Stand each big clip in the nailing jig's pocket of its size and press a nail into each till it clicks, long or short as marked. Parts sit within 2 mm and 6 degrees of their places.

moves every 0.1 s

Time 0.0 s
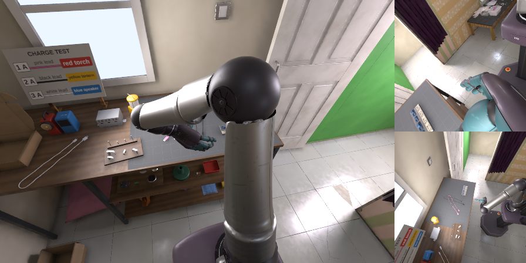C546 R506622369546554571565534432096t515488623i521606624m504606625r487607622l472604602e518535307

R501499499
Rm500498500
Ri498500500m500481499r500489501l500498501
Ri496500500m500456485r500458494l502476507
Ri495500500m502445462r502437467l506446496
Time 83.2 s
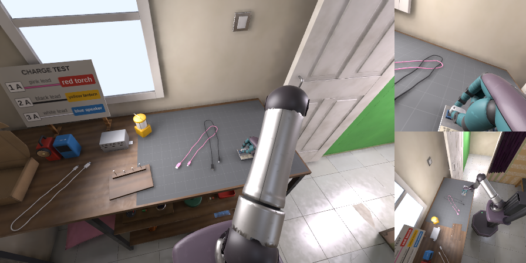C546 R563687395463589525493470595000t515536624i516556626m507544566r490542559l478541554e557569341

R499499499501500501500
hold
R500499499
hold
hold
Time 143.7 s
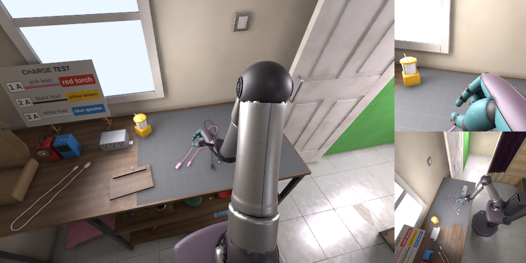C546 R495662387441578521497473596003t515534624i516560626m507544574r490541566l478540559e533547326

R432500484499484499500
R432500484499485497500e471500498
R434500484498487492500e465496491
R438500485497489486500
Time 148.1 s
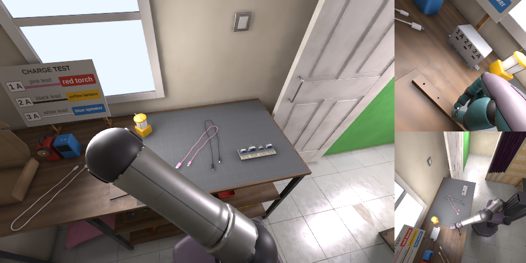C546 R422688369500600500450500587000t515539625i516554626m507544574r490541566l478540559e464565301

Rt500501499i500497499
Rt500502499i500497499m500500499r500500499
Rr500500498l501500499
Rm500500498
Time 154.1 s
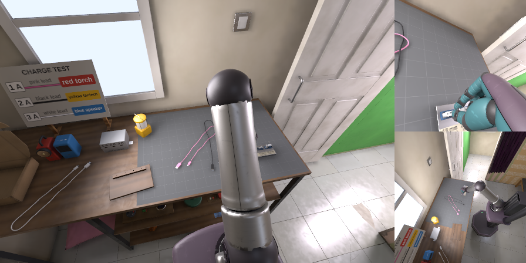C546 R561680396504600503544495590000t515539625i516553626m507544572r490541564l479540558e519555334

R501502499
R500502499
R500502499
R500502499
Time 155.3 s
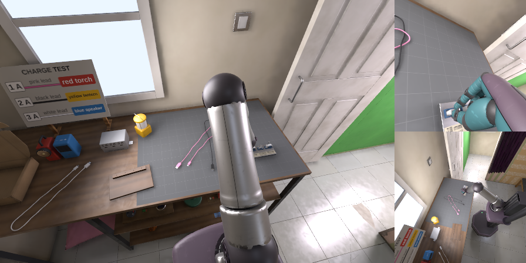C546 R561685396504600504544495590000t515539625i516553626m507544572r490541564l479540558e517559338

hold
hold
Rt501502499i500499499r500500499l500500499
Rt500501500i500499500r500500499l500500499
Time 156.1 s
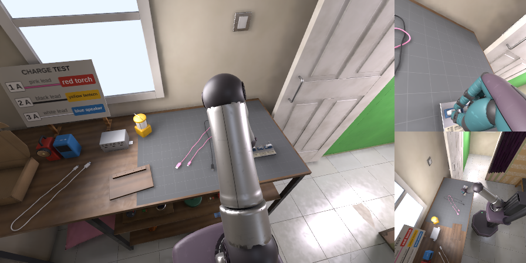C546 R561685396504600504544495590000t515535625i516553626m507544572r490540564l479540558e517559338

Rt500497500i499509499m500500502r500500501l500500501
Rt501500500i500503498
Rt500501500i500501500r500500501
R500496500
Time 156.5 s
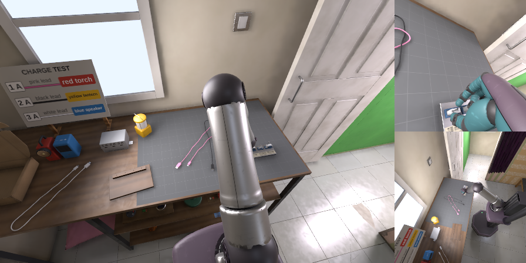C546 R561685396504600504544495590005t515533624i516561625m507544574r490540565l478540559e517559338

R501491500
R501484499
R500478498502500500500
R499477497508500497500
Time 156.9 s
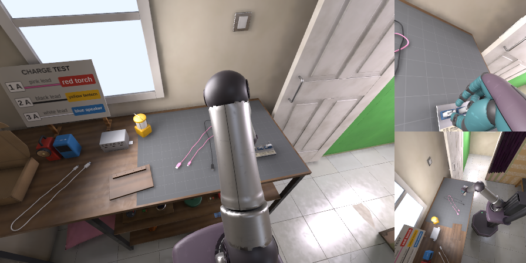C546 R561680396504600505544493590004t515533624i516561626m507544574r490540566l478540559e517556335

R499479495514500494500m500500501
R499482494519500492500
R499483494520500492500
R500487496515500494500
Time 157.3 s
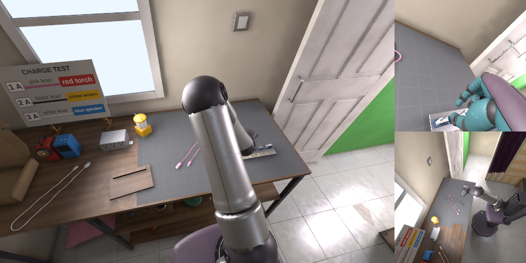C546 R561674395513596525543472586004t515533624i516561626m507544575r490540566l478540559e505558333

hold
hold
hold
hold
R501499499
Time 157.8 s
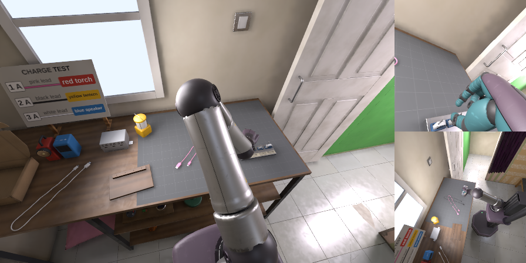C546 R561673395514595529542467585004t515533624i516561626m507544575r490540566l478540559e501560334

Rt514505500i500508501m499499504r500500502
Rt538521492i500540498m498509530r500498515l501499506
Rt548539477i504566485m496551550r496523547l497507530
Rt535551462i510567472m497596530r493574548l487542544
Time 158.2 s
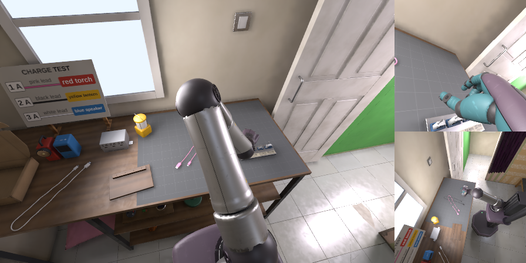C546 R561672395514595529542467585017t561560611i517613620m503571621r488548602l480541580e502560333

Rt504552457i509540477m500594498r493604512l479576523
Rt491534470i507516487l485574495
Rt492515487i503506495m502517488r500526487l494532490
Rt497500501i498493507m500501500r500501498l499507494
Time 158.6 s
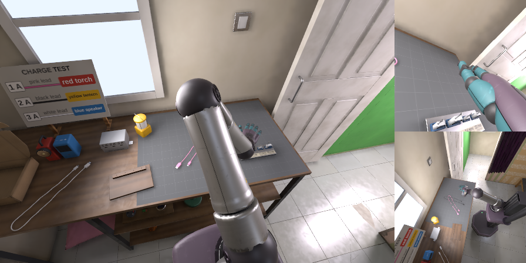C546 R561672395514595529542467585027t559602575i526641600m504648607r483640603l460617592e502560333

Rt498485510i491463524m499463518r501474515l499495503
Rt488471513i491430528m500414506r503432510l507462510
Rt477460507i496420514m502407469r506409476l516429491
Rt468458495i499447502m503439452r506433450l517434467
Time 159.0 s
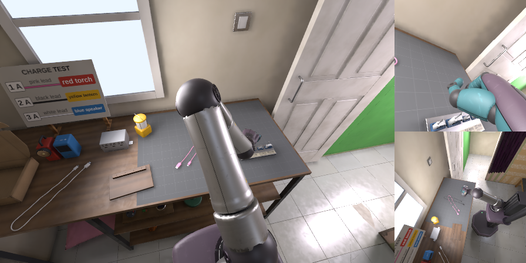C546 R561673395514595529542468585000t541568588i517564628m505552599r488552601l463552595e502560333

Rt476470493i500477497m502480465r503472456l519469458
Rt487483497i500493498
Rt495496498m500499494r500499493
R501501499t497498498i500496499l500500497
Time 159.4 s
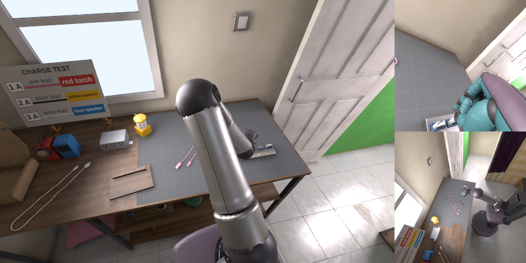C546 R561672395514595529542467585000t523545582i517550625m506544576r490540568l478539561e502560333

R501507499t498499498i500498499r500501497
R501514499
R501519500
R501518500
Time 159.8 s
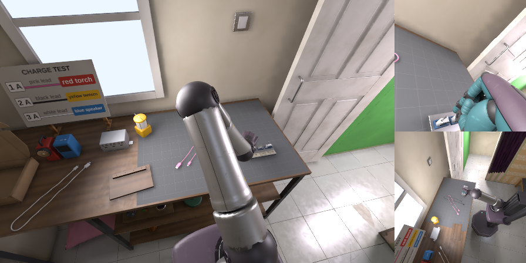C546 R562677395515595529542468585000t521544580i518546624m506543574r490540566l478539560e501563336

R500513499i500502501
R500506499501499500500
hold
hold
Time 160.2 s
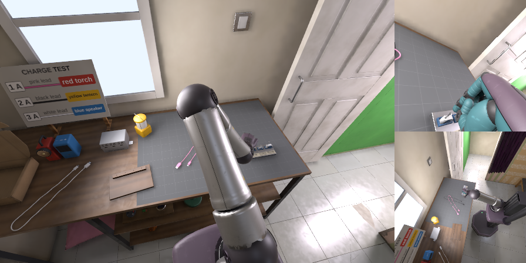C546 R561680395514594530541467585000t521544580i518548625m506543574r490540566l478539560e501566339

hold
R500504499
R500507499
R500509499
R501508499500501500500
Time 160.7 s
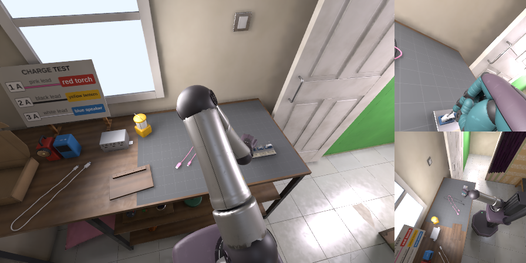C546 R561682395514594530541467585000t521544580i518548625m506543574r490540566l478539560e501568340

R501508499
R500508499
R500509499
R500510499
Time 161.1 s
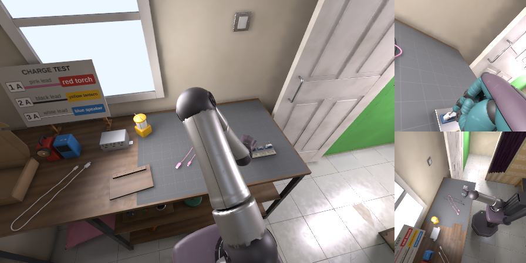C546 R561683395515594530542467584000t521544580i518548625m506543574r490540566l478539560e500570341

R500510499
Ri499500500
R500504498
R500498498
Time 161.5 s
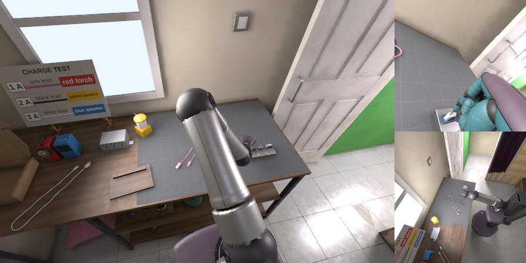C546 R561684396515594531542466584000t521544580i517548625m506543574r490540566l478539560e500571342

R501493498e499493495
R501487499e499489492
R503481499
R507478500
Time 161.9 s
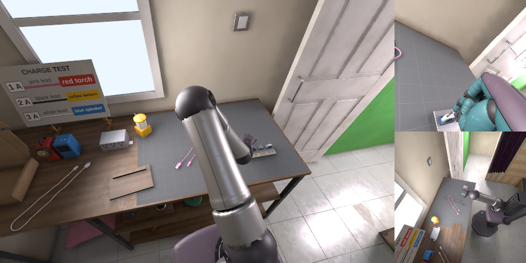C546 R562680395515594530542467585000t521544580i517548625m506543574r490540566l478539560e500567339

R517482502
R526489505
R529495506
R526498505
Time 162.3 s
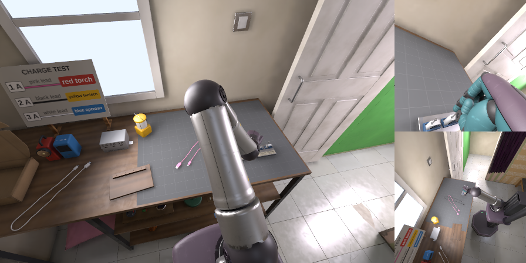C546 R568676396515594529542467585000t521544580i517548625m506543574r490540566l478539560e507563339

R517499503
hold
hold
hold
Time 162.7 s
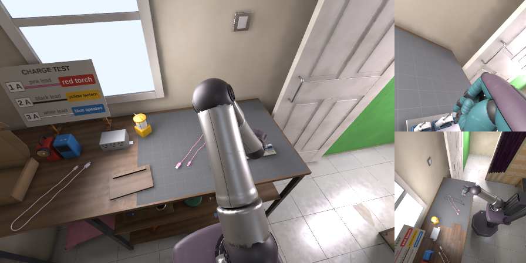C546 R573676397514594530542467585000t521544580i517548625m506543574r490540566l478539560e511563340

R501504499
R501507499
R500509499
R500508499
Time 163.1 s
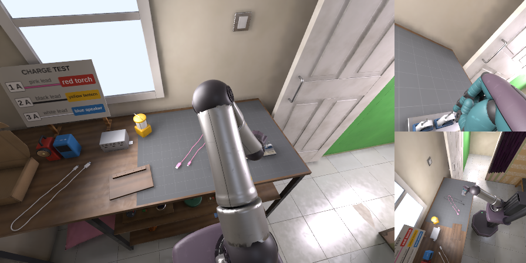C546 R573678397515594530542467585000t521544580i517548625m506543574r490540566l478539560e511565341

R500508499
R501508499
R501509499
R500510499
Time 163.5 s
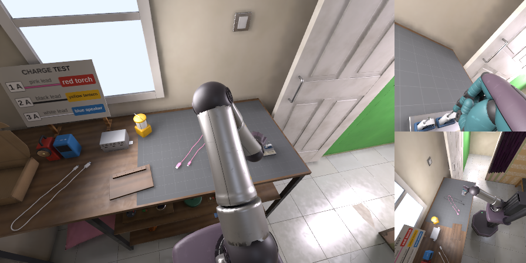C546 R573680398515594530542466584000t521544580i517548625m506543574r490540566l478539560e511567343

R500510498
R500509498
R500503498
R500498498
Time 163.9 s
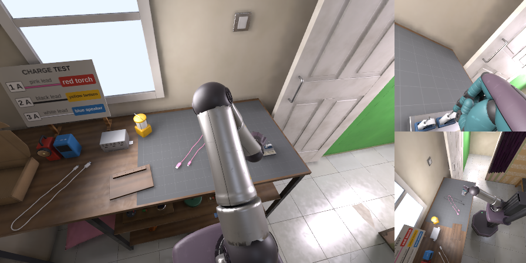C546 R573680398515594530542466584000t521544580i517548625m506543574r490540566l478539560e511568343

R500492498i500499500
R502488499
R510489501e506492497
R520493503e514497502
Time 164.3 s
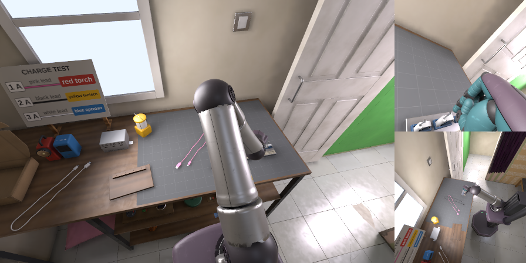C546 R574677398515594530542467585000t521544580i517547624m506543574r490540566l478539560e511565341

R530497505i500501500e523502507
R535500506e528504509
R531505505e525508510
R523510504e519512510
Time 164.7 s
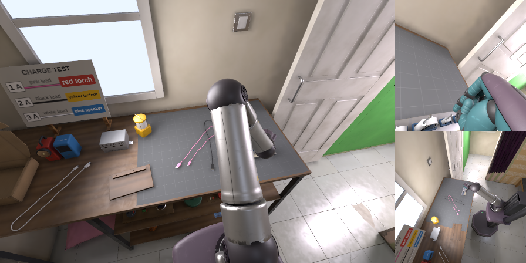C546 R585678400515594529542467585000t521544580i517548624m506543574r490540566l478539560e519566343

R512509502e510511508
hold
hold
R500500499
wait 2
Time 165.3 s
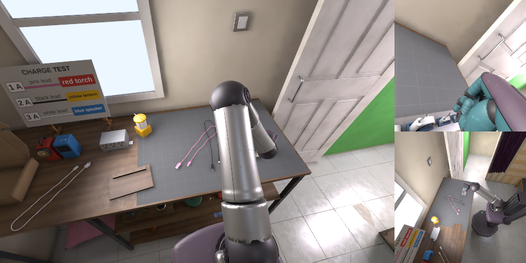C546 R587680400515594530542467585000t521544580i517548624m506543574r490540566l478539560e522569345

R500504499
R500507499
R500509499
R500508499
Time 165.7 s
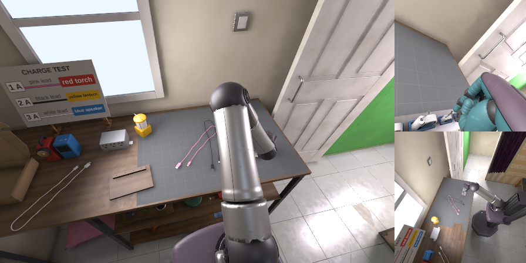C546 R587682400515594529542467585000t521544580i517548624m506543574r490540566l478539560e522570346

R500508499
R500508499
R500509499i499503501
R500509499
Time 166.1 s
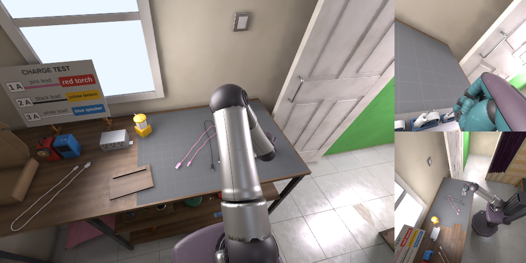C546 R587684400515594530542467584000t521544580i517548624m506543574r490540566l478539560e522572348

R500510499
R500508499i500502501
R500503498
R500498498i500499500
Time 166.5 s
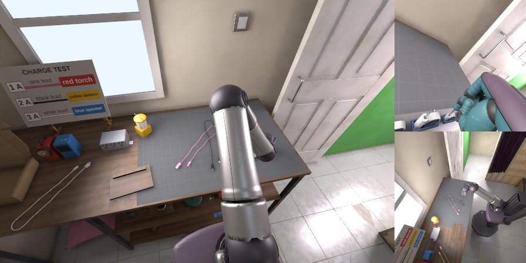C546 R587684401515594531542466584000t521544580i517552626m506543574r490540566l478539560e522573348

R500492498i500496499
R501487499i501495498
R503481499i501495498
R506479500i500499500
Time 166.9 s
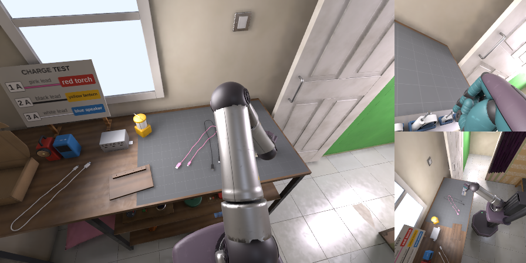C546 R587681400515594530542467585000t521544580i518546624m506543574r490540566l478539560e523569346

R515483502i500502501
R524489504
R528495505
R525497504e518502502
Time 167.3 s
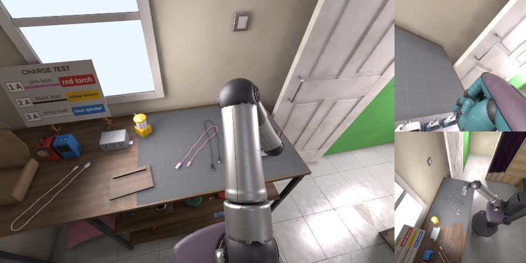C546 R593676401515594530542467585000t521544580i518548625m506543574r490540566l478539560e528566344

R516499502e511504502
Re504503502
hold
hold
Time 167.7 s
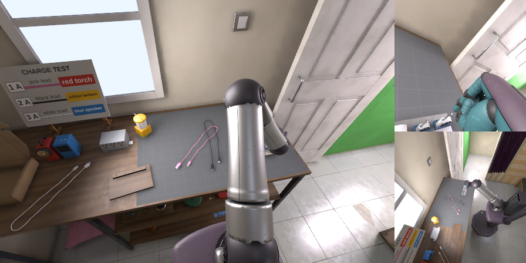C546 R597676402514594530542467585000t521544580i518548625m506543574r490540566l478539560e531567344

hold
R500503499
R500506499
R500509499
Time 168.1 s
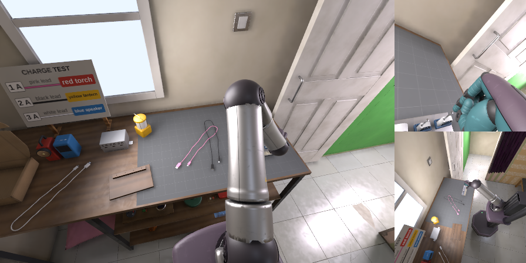C546 R597677402515594530542467585000t521544580i518548625m506543574r490540566l478539560e531568345

R501508499500499500500
R501508499
R500508499
R499509499500500500500
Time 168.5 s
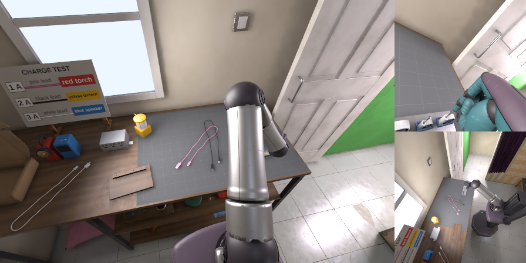C546 R598680402514594530541467585000t521544580i518548625m506543574r490540566l478539560e532570347

R499510499i499500500
hold
hold
R500503498
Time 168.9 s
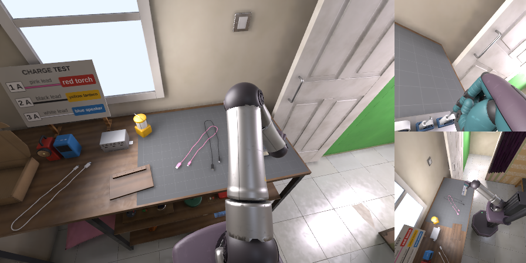C546 R598680403515594531541466585000t521544580i517548625m506543574r490540566l478539560e532571348

R500498498
R500492498
R500488498
R500488499
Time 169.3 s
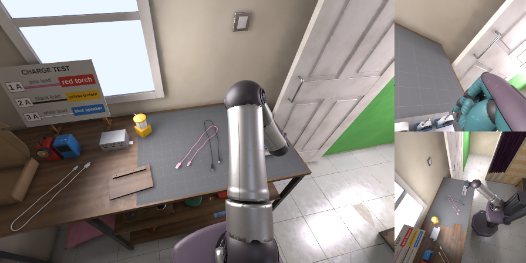C546 R598678402514594529541467585000t521544580i517548625m506543574r490540566l478539560e532568345

hold
hold
hold
hold
R500486498500500502500
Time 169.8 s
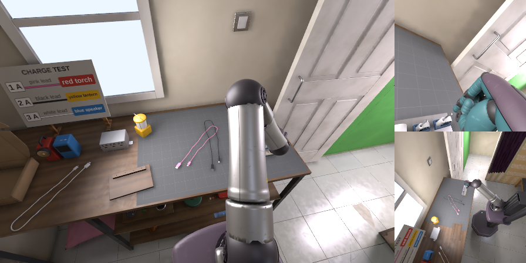C546 R598677402514595529541467585000t521544580i517548625m506543574r490540566l478539560e532567345

R501474496500500506500
R502468493500499512500e527465471
R504473490499499518500
R504478489499498521500
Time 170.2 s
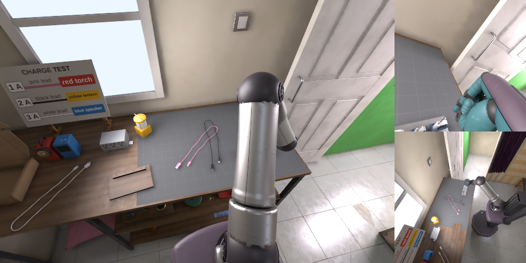C546 R598668401503596529544472585000t521544580i517548625m506543574r490540566l478539560e539557337

R505481488499498523500
R505483487499497523500
R505485485499497523500
R504486484500496523500
